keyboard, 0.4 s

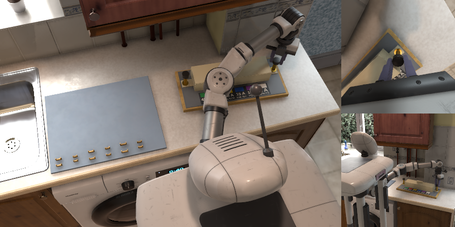R 411 1156 932, 0 100 0, 94 0 -34, 28. Base. Camera 1252, -1 86 51, 100 1 0

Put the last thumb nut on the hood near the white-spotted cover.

> e24 x28
